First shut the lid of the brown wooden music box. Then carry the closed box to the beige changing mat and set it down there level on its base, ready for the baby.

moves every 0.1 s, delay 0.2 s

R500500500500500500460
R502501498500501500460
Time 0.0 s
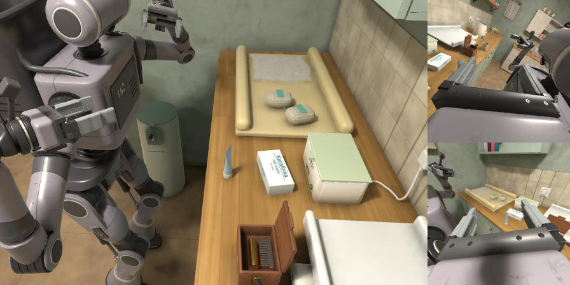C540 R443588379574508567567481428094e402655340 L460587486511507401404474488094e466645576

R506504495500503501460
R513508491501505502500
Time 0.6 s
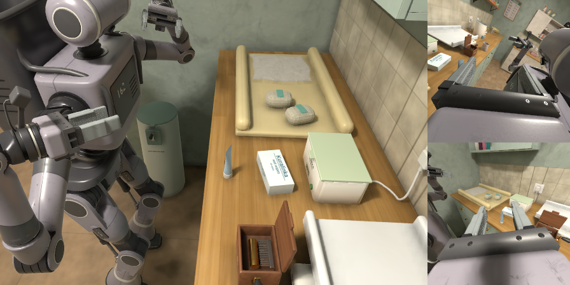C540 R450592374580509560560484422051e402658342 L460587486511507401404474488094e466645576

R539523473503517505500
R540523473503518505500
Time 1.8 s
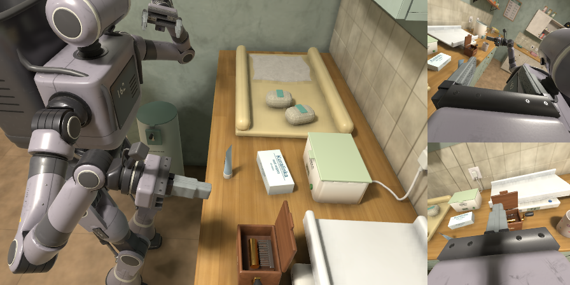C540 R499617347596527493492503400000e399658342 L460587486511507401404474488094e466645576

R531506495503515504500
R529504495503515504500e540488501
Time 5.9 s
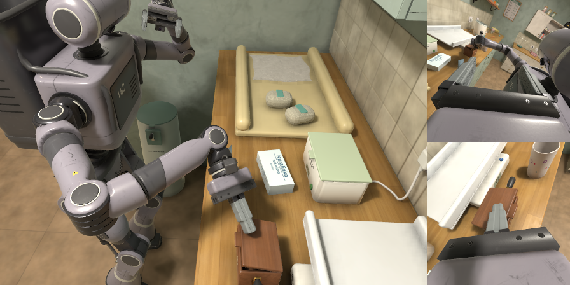C540 R519647346537557427411500455000e440621343 L460587486511507401404474488094e466645577

R500512500
R499513500
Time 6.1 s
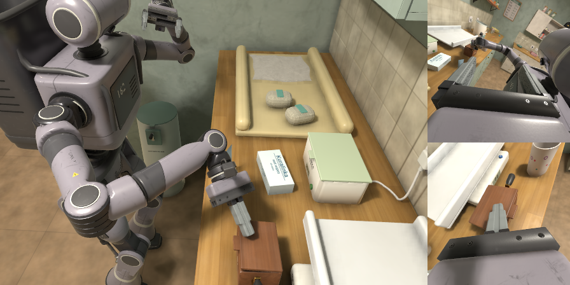C540 R518650346537557427411500455000e440622343 L460587486511507401404474488094e466645577

R500515499
R500516498
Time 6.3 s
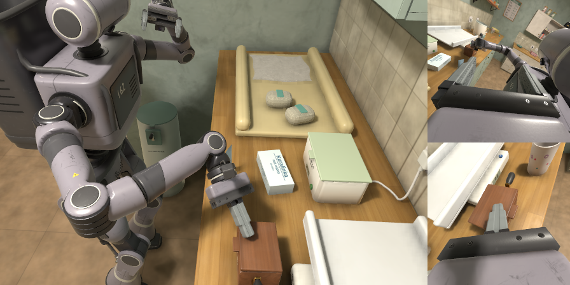C540 R518651346538556426411501455000e440622343 L459587486511506401404474488094e466644577

hold
hold
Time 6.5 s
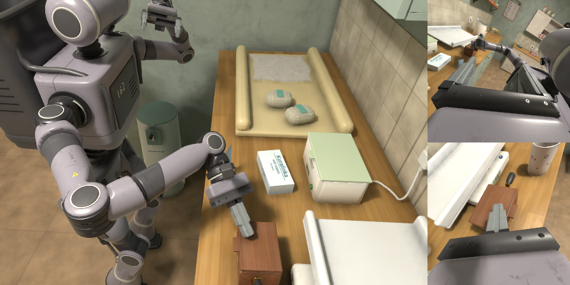C540 R518651346538555426411502455000e440622343 L459587486511506401404474488094e466645577

R499518499
R499521499
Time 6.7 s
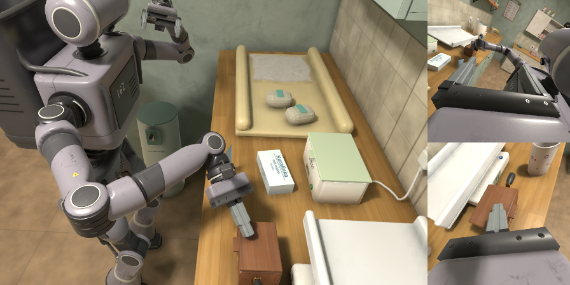C540 R518651346539555426411502455000e440623343 L459587487511506401404474488094e466645577

R499524498
R500526498
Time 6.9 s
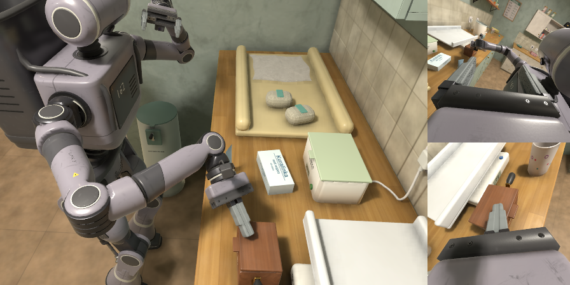C540 R518651346539554425411502455000e440623343 L459587487511506401404474488094e466645577

R499527497
R499527497
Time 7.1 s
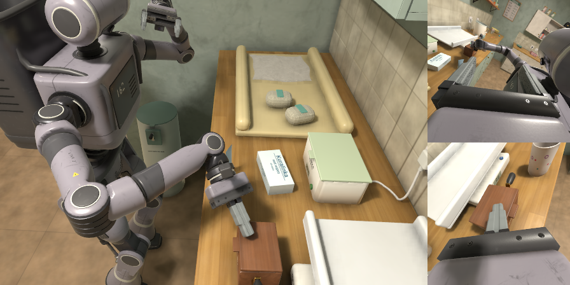C540 R518651346539553425411503455000e440623343 L459587487511506401404474488094e466645577

hold
hold
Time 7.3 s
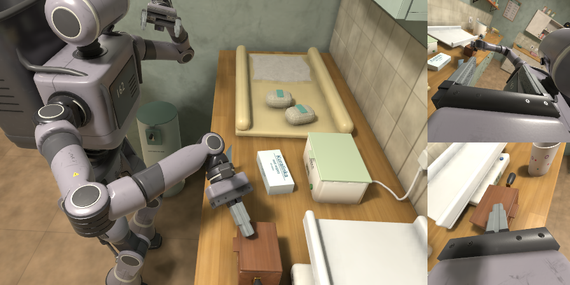C540 R518651346540553425411503455000e440623343 L459587487511506401404474488094e466645577

R499528497
R499530497
R499531497
R499532497
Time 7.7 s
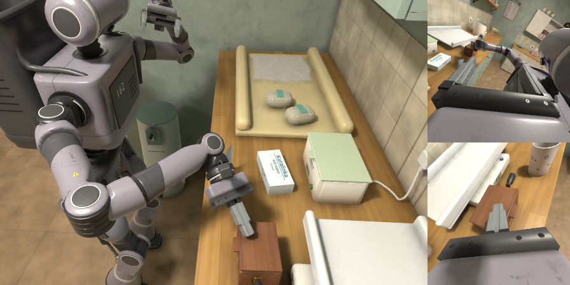C540 R518651346540552425411503455000e440623343 L459587487511506401404474488094e466645577

hold
hold
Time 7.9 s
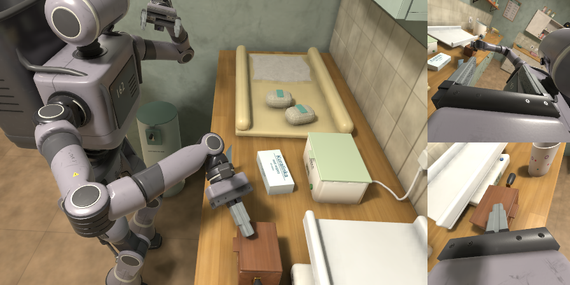C540 R518651346540552424411504455000e440623343 L459587487511506401404474488094e466645577

R499531497
hold
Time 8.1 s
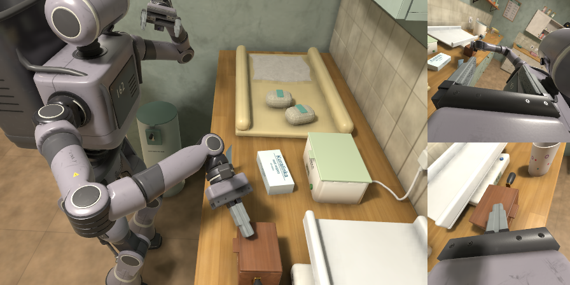C540 R518651346540552424411504455000e440624343 L459587487511506401404474488094e466645577

R499530497
R499525497
R499518497
R500507496506500507500
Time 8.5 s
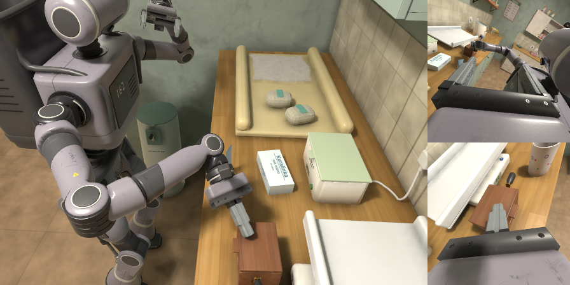C540 R518651346540552424411504455000e440624343 L459586487511506401404474488094e466645577

R501497495507501506540
R502494494510504504540
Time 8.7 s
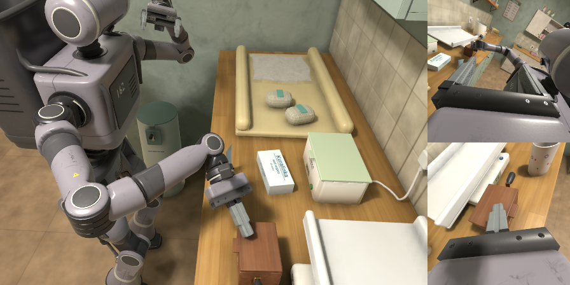C540 R518651346539553425411502455000e440623343 L459587487511506401404474488094e466645577

R502493493513507503540e504490502
R503497493515508504540
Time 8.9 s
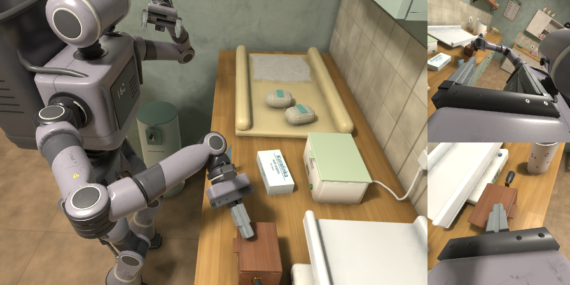C540 R518651345536558427410500456000e440623343 L460587486511507401404474488094e466645577

R504501492516508504540
R504503492516508504540
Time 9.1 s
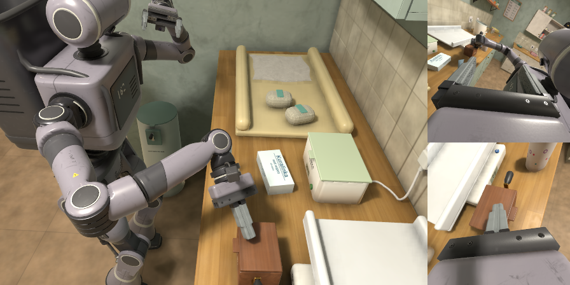C540 R519650344531565431408502460012e440621343 L460586486511507401404474488094e466644577

R503502492516508503540
R503502493515508503515
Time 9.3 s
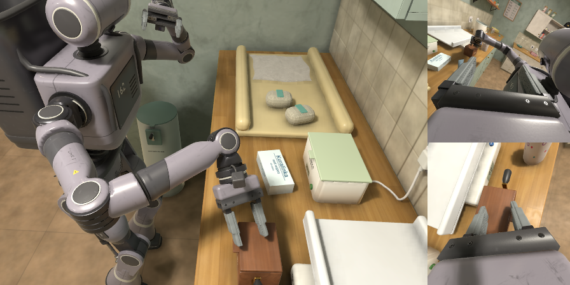C540 R519650342525574437406504466052e441620344 L460586486511507401404474488094e466644577

R503502493515508503500
R504501493515508504500
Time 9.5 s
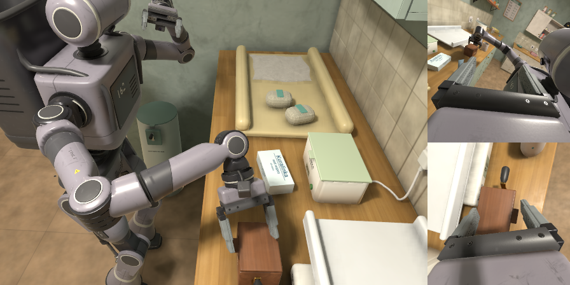C540 R520650341520581445404505473092e443619345 L460586486511507401404474488094e466644577

R504501493516508504500
R504501493516508503500
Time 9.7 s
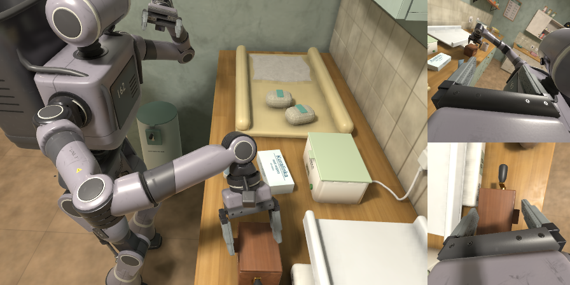C540 R521651339515587454402505479094e444619346 L460586486511507401404474488094e466644577

R504501493515508503500
R504501493514508503500
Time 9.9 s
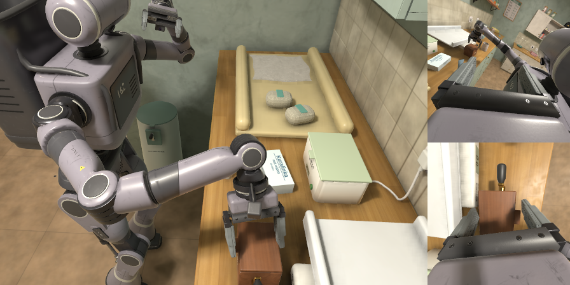C540 R521651338510593464401504486094e447618348 L460586486511507401404474488094e466644577

R504500494514508503500
R503500495511506503500
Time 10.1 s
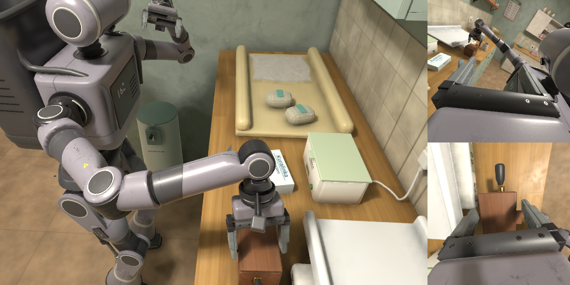C540 R522651336505596474400504492094e449617350 L460586486511507401404474488094e466644577

R502501496507504502500
R501501498503502501500
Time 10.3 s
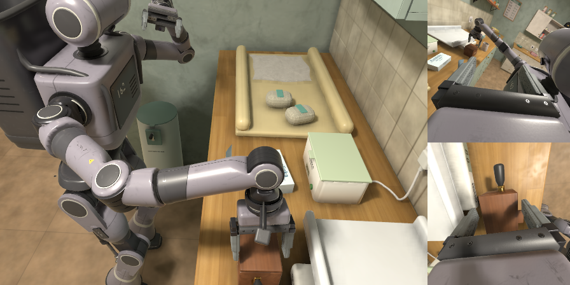C540 R523651335502599484400502498094e453615354 L460587486511507401404474488094e466644577

R500500499501501500500
hold
